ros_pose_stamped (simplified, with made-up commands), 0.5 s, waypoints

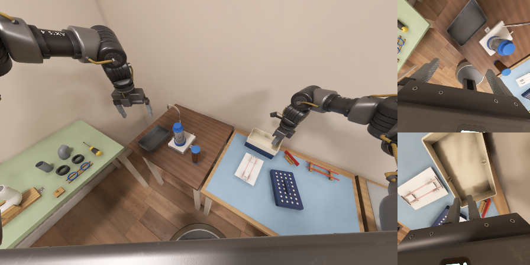R 558 -443 127, 0 0 -100, 63 -77 0, 18. L 601 261 309, 0 0 -100, 0 -100 0, 110. Base. Camera 129 -3 713, 66 -2 -75, -4 -100 0
right_pose: {position: {x: 0.5580, y: -0.4435, z: 0.1271}, orientation: {x: 0.942, y: 0.337, z: 0.002, w: 0.000}}
right_gripper: {position: 0.0181}
left_pose: {position: {x: 0.6007, y: 0.2608, z: 0.3095}, orientation: {x: 1.000, y: 0.000, z: -0.001, w: 0.000}}
left_gripper: {position: 0.1100}
base: {forward: 0.0000, left: 0.0000, turn_left: 0.000}

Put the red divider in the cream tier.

right_pose: {position: {x: 0.5257, y: -0.5334, z: 0.0950}, orientation: {x: 0.979, y: 0.204, z: 0.000, w: -0.001}}
left_pose: {position: {x: 0.6005, y: 0.2610, z: 0.3098}, orientation: {x: 1.000, y: 0.000, z: -0.001, w: 0.000}}
